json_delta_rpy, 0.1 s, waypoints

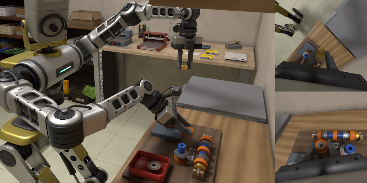R 597 -38 86, 75 16 -64, 21 -98 0, 40. L 537 198 234, 0 0 -100, 90 44 0, 29. Base. Camera 648 -786 554, -27 87 -41, 95 31 2

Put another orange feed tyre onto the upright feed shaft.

{"right": {"position": {"x": -8.8, "y": 10.3, "z": 70.2}, "rotation": {"roll": -0.1, "pitch": -0.4, "yaw": -0.1}, "grip": 0.27}, "left": {"position": {"x": 0.4, "y": 0.4, "z": -0.4}, "rotation": {"roll": 0.2, "pitch": 0.0, "yaw": -0.3}, "grip": 0.00}, "base": {"forward": -0.2, "left": -0.1, "turn_left": 0.0}}
